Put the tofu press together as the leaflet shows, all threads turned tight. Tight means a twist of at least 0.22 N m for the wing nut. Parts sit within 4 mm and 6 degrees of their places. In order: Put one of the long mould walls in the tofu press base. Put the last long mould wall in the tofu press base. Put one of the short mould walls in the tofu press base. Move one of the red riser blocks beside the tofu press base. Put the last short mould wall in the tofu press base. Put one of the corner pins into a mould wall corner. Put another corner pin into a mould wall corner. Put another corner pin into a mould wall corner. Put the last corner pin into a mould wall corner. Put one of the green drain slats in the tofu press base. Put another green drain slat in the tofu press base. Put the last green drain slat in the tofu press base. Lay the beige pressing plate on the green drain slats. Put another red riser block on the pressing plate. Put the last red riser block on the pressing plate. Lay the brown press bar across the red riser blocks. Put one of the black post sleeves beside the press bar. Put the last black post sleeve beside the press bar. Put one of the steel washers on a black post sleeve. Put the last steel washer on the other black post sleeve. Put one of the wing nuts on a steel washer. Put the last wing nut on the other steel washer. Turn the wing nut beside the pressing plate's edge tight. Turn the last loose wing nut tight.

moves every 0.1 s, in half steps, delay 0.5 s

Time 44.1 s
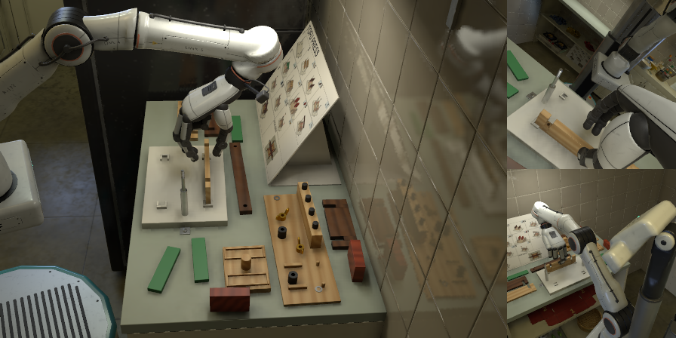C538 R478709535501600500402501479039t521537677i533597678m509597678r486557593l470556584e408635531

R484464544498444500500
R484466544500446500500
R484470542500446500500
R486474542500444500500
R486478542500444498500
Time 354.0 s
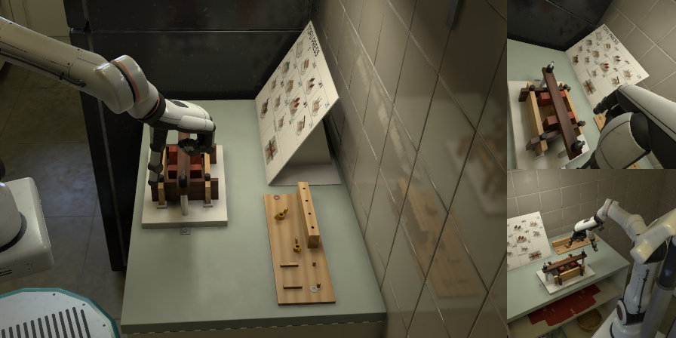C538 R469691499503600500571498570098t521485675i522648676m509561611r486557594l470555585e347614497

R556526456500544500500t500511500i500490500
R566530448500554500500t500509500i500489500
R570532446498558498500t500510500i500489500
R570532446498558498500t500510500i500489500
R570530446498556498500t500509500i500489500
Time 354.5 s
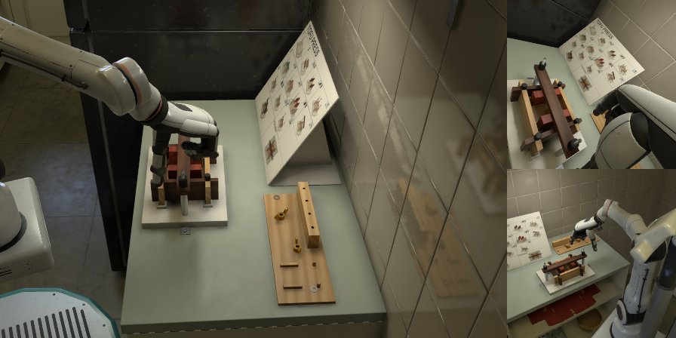C538 R472693497503600500577498563085t522494677i522639678m509562606r486557594l470555585e349614497

R568528448498554498500t500509500i500489500
R564528452496552496500t500509500i500489493
R562526452496550496500t500508496i500489485
R562526454496550498500t500508492i502488480
R564526452496550498500t500509484i502490486
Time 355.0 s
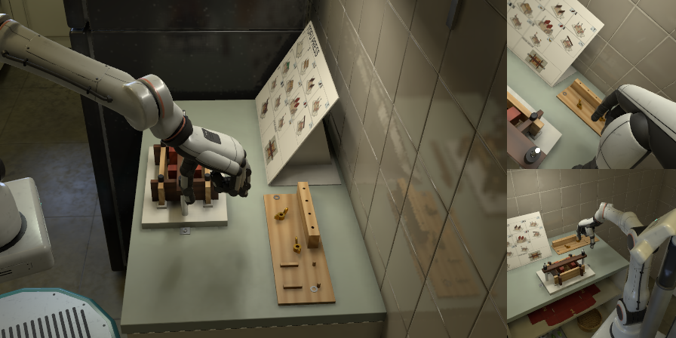C538 R491701483500600500598499518061t522510677i522622678m509562606r486557594l470555585e359615495

R566528450498552498500t501507485i502490494
R568530446498556498500t500503491i501491499
R572532444496558498500t501506493i500495500
R572530444496558498500t501511496i500495500
R570530446496556498500t502511497
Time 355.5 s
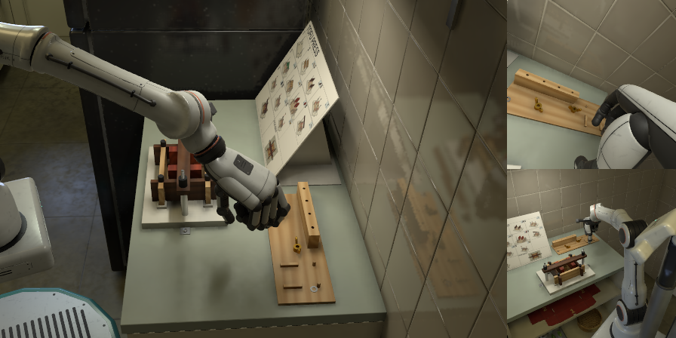C538 R509709470500600500595500470036t522524671i523601660m509562606r486557594l470555585e375618492

R566530450496554498500t501508499
R552524460498544498500t500503499
R538516470498532498500t500501499
R520506482498518498500t500502500
Rt500499500i500498499
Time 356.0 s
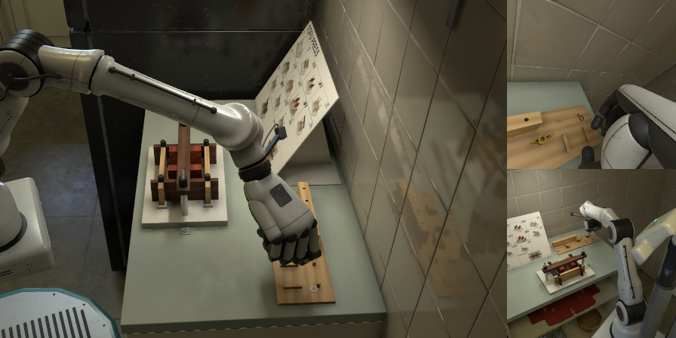C538 R530719454500600501563501423016t524539655i524591657m509562606r486557594l470555585e404633489

R498496500498500500500t501502499i501496498m500500497r500500498l501500498
Rt500501500i500499500m500501500r500499500l501500500
Rt500502500m500500501r500500501
R498500502l500500501
R498512502m500500501
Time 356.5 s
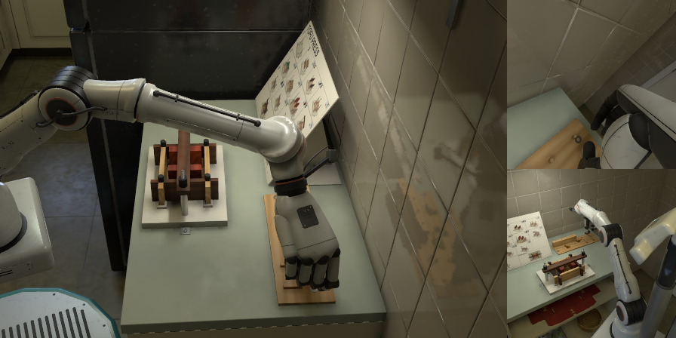C538 R539723447501600501542500409011t524543655i525590657m509561605r486557594l470555585e418646488

R498526500
R498532500
R498528500
R496518500
hold
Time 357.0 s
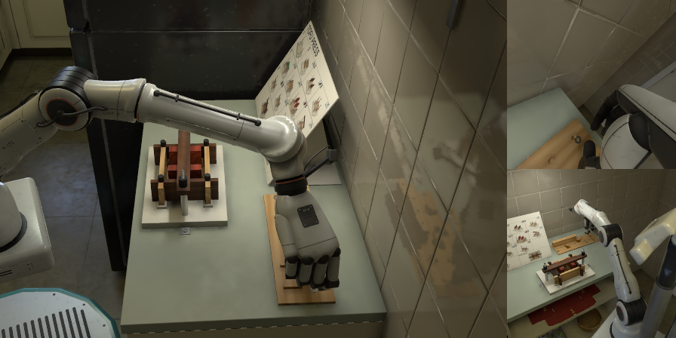C538 R539723447501600500542500409009t524544654i525589657m509561605r486557594l470555585e418646488

hold
R498496502
hold
hold
hold
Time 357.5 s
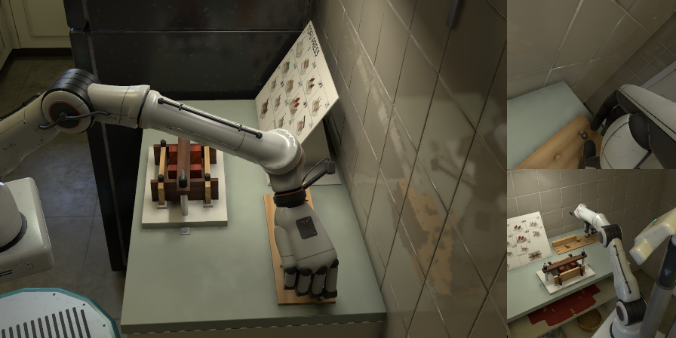C538 R539731447501600500542500409009t524544654i525589657m509561605r486557594l470555585e419648488

R496496502
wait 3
R506506498
R512516496
R508520496
R500516500
R498506500
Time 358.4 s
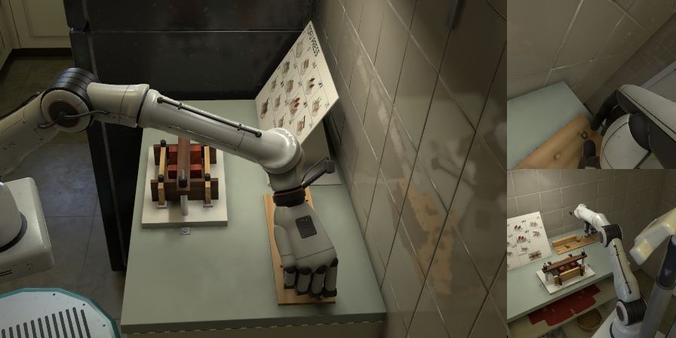C538 R539730448501600500542500409009t524544654i525589657m509561605r486557594l470555585e418647488

R498504502
Ri500501500
hold
Rt500502500i500498501
Rt500505500i500497501
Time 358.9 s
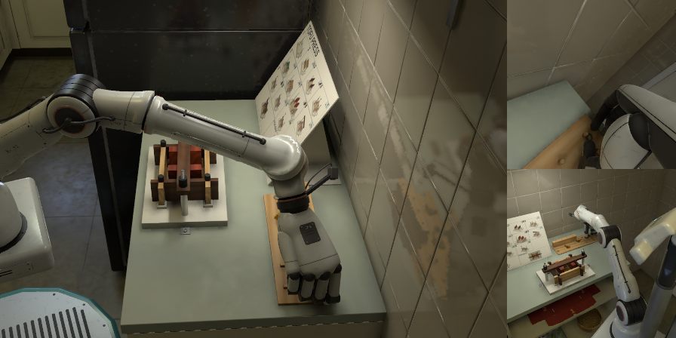C538 R541734447501600500542500409009t524544654i525588656m509561605r486557594l470555585e420650488

R496502502500500500500i500496501
Rt500504500i500496500
Ri500496501
Rt500502500i500496501
Rt500503500i500496501
Rt500503500i500496501
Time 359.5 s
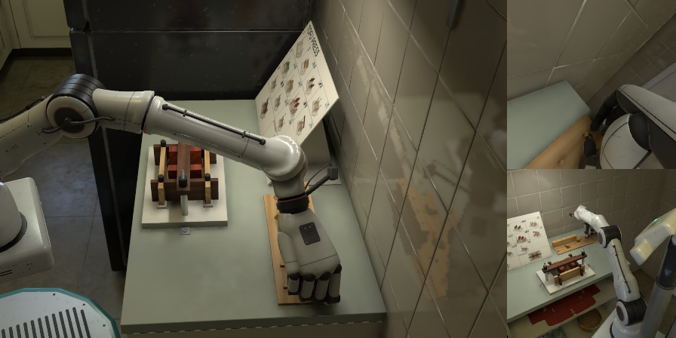C538 R541734447501600500542499409005t524548654i525587656m509562605r486557594l470555585e421650488

Rt500504500i500496500
Rt500500499i500499499m500500499r500500499
Rt501503498i501497498m500500496r500500496l500501497
Rt501503497i501496498m500499495l501500496
Rt501504498m500500495r500500496l501501496
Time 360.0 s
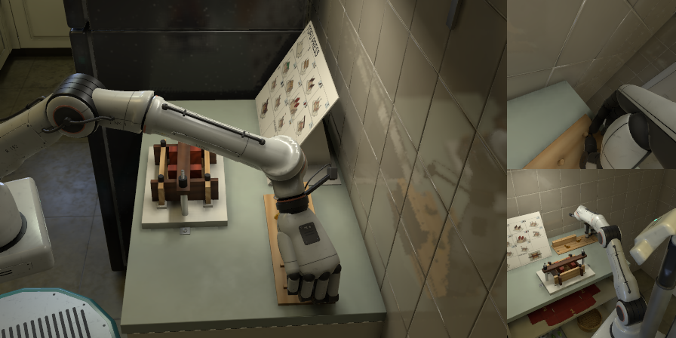C538 R541734447501600500542499409000t524551655i526581656m509562605r486557594l470555585e420650488

Rm500500495r500500496l501501496
Rm500500495r500500496
Rm500500496r500501496l500501497
Rm500500496r500501496l500501497
R498500504m500500496r499501496l500501497
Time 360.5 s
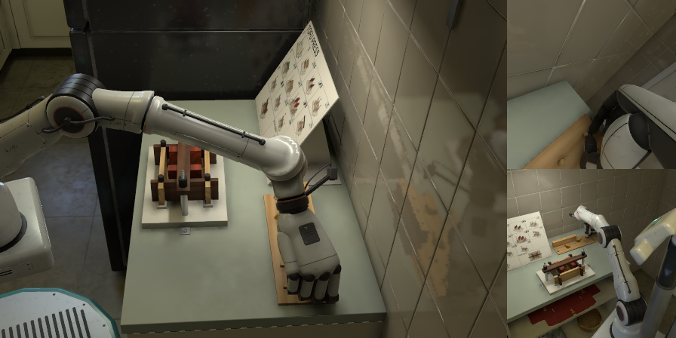C538 R541734447501600500542499409000t524551654i526581656m509561601r486557590l470556581e420650488

R498488504m500500496r499501496l500501497
R496474506
R488456516m500502498r500502498l500501498
R476446530500498498500t500502499i500498499m500502500l501500500
R460452552502498496500m500501503r500501502l501499502
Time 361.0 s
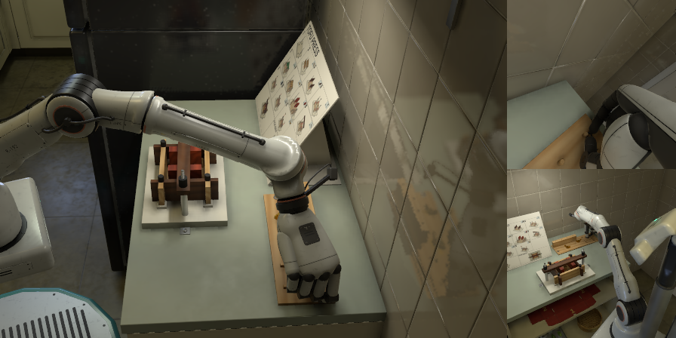C538 R541734447501600500542499409000t524551654i526581656m509561593r486558584l470558576e420650488

R446462574502496494500m500500504r500500503l501499503
R439470584502496494500m500499504r500499503l500499503
R437470586504496496500
R439472584504496496500t501503499
R440472582504496496500i501497499l501500500
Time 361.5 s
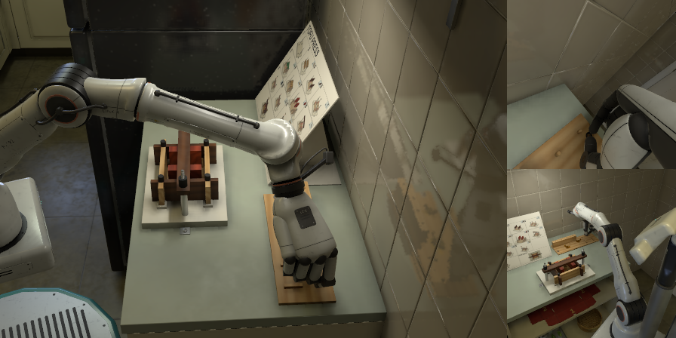C538 R538725452502600500543499410000t524551654i526581656m509563591r486560581l469559573e417645489

R440472582504496496500m500501498r499501498l501500499
R439470584504496496500t501504498i501496498m500501497r499501497l501501498
R439470584504496498500m500501496l500501497
R439472584504496498500i500495498m500501497r500501497
R440472582506496496500m500501498r500502498l500501498
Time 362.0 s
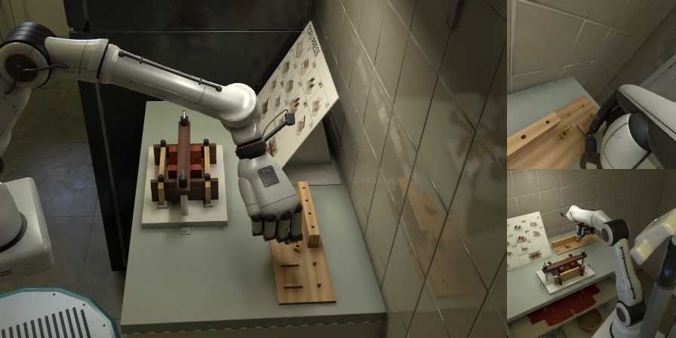C538 R522717474509600503546498411000t524552654i526581656m509562595r486559584l469558577e398629497

R439472584506496496500m500500498r500502498
R439470584504496496500
R442472582504496498500
R442472582506496498500
R441472584506496496500
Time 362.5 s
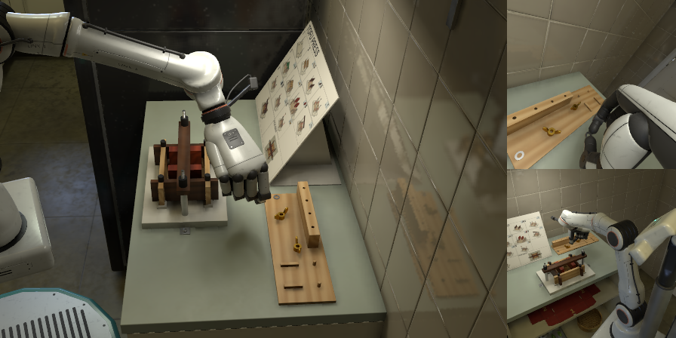C538 R504709499515599506549498413000t525552654i526580657m509564590r486560581l469559573e376619502

R441472584506496496500
R441472584504496498500
R442472582504496498500
R444472582506496496500
R444472582506496496500
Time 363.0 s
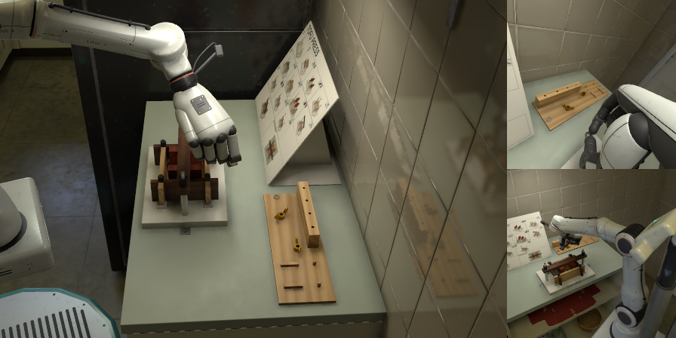C538 R490702520519598510552498415000t525552654i526580657m509564589r486561580l469559573e364616502

R441474584506494498500
R444482582504494498500
R452496572504496498500
R468518546504498498500
R486532520t499504499i501495497
